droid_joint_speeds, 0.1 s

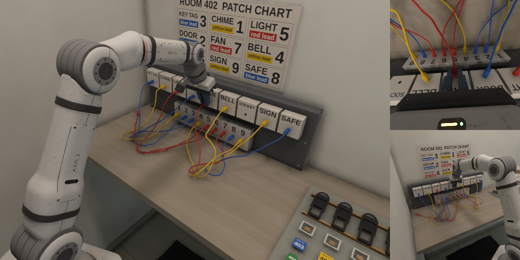R joints 16 23 81 -3 52 6, 681 -192 175, 38 -15 -91, 37 93 -1, 12. Torso joints 361. Camera -184 -403 608, 81 23 -53, 29 -96 2

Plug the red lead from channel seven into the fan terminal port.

[0.00, 0.02, -0.04, 0.00, 0.02, 0.00, 1.00, 0.000]
